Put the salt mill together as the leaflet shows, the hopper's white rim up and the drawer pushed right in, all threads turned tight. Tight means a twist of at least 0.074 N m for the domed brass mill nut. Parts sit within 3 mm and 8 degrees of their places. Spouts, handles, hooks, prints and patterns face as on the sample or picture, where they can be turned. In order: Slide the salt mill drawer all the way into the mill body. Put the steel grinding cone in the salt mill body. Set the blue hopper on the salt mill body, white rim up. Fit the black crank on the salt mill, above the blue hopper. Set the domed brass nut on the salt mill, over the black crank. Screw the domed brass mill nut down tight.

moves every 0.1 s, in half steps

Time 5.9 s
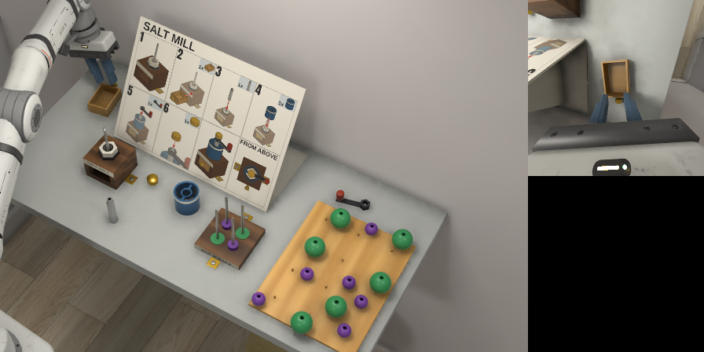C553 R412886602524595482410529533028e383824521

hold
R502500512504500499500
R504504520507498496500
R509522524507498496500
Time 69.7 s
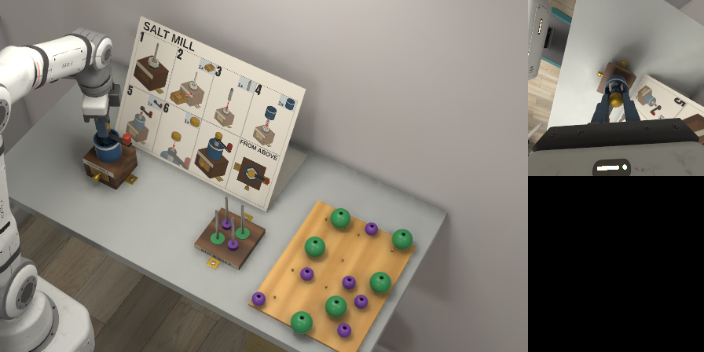C553 R419862544499600499511501599024e390760468

R498498501500616500500
R500498500500614500500
R500498500500616500500
R500498500500616500500
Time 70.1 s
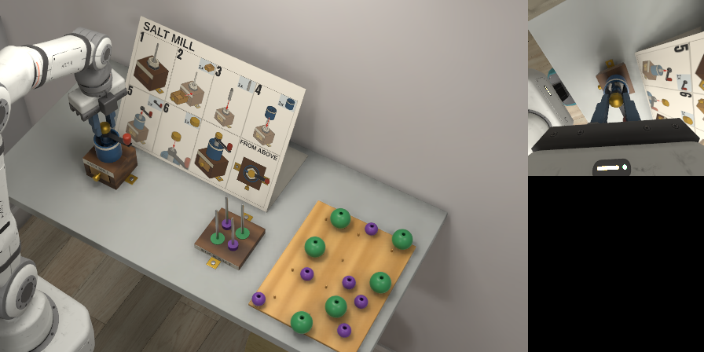C553 R419862544499600500579501561025e390760468

R500498500498616501500
R500500500500608500500
R500500497500572500500
hold
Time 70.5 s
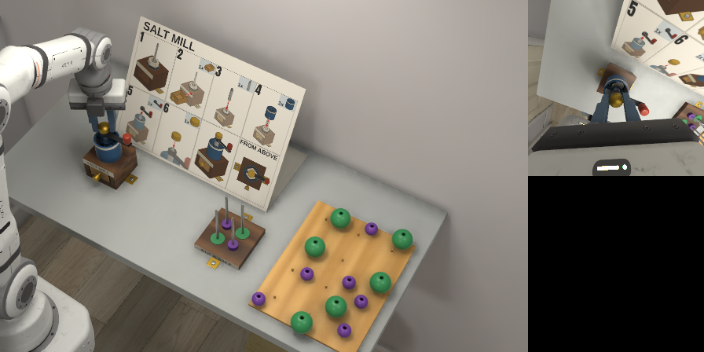C553 R419862544499600500600501497025e390760468

R499500498498508501500
hold
hold
R500500500500502500510
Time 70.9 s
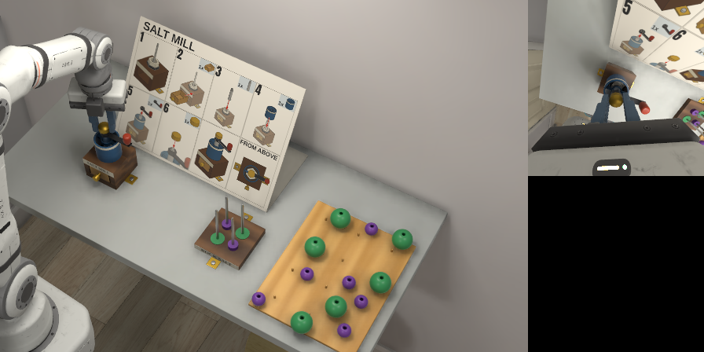C553 R419862544499600499600501494024e390760468

R500500500500502500508
hold
hold
R500498500500496500500
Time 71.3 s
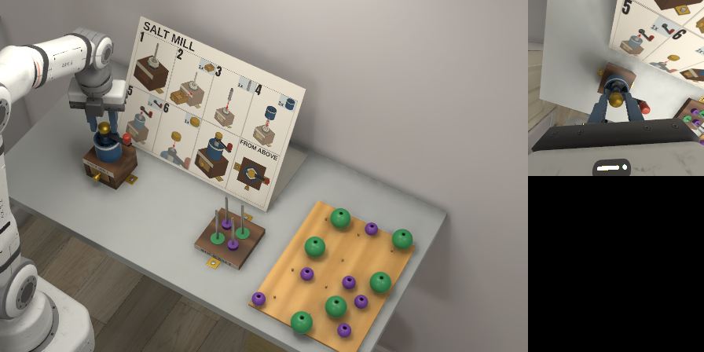C553 R419862544499600499600501494032e390760468

R500498500500468500500
R500500500500440500500
R500500500500434500500
R500500500500446500486
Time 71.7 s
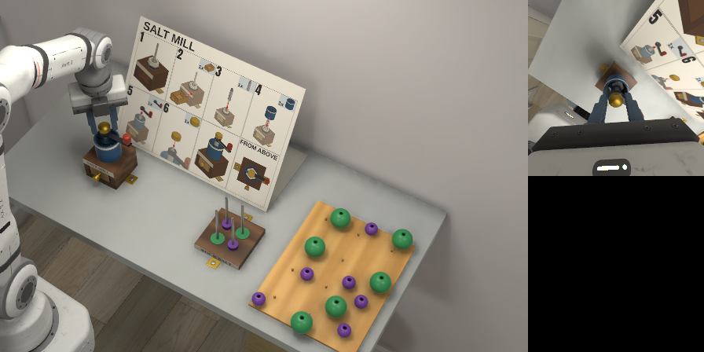C553 R419862544499600499595501531032e390760468

R500498500500464500500
R500500500500478500500
hold
R500500500
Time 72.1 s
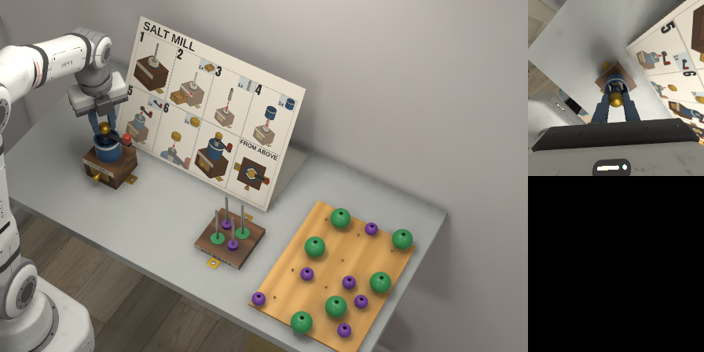C553 R419862544499600499590501544024e390760468

hold
R500500500500500500493
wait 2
R500500500500526500500
R500500500500550500500
R500500500500540500500
